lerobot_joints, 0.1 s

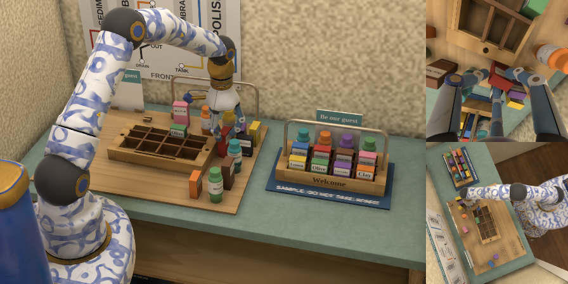R joints 12 43 -17 84 14 55 -21, 553 -204 90, 0 0 -100, 98 -19 0, 33, tips 0 -25 146, 22 12 147, -21 12 147. Torso joints 537. Base. Camera -830 -599 1091, 78 24 -58, 27 -96 -3
{"j1.pos": 11.6, "j2.pos": 43.0, "j3.pos": -16.6, "j4.pos": 84.3, "j5.pos": 14.0, "j6.pos": 54.9, "j7.pos": -21.5, "grip.pos": 24, "thumb_x.pos": 0.0, "thumb_y.pos": -24.8, "thumb_z.pos": 146.3, "index_x.pos": 21.6, "index_y.pos": 12.2, "index_z.pos": 146.8, "middle_x.pos": -21.4, "middle_y.pos": 12.0, "middle_z.pos": 147.1, "t1.pos": 536.9, "forward.pos": 0.0, "left.pos": 0.0, "turn_left.pos": 0.0}

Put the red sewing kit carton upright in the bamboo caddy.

{"j1.pos": 11.6, "j2.pos": 43.0, "j3.pos": -16.6, "j4.pos": 84.3, "j5.pos": 14.0, "j6.pos": 54.9, "j7.pos": -21.5, "grip.pos": 22, "thumb_x.pos": 0.0, "thumb_y.pos": -22.8, "thumb_z.pos": 146.8, "index_x.pos": 19.2, "index_y.pos": 11.2, "index_z.pos": 146.8, "middle_x.pos": -18.5, "middle_y.pos": 10.5, "middle_z.pos": 147.1, "t1.pos": 536.9, "forward.pos": 0.0, "left.pos": 0.0, "turn_left.pos": 0.0}
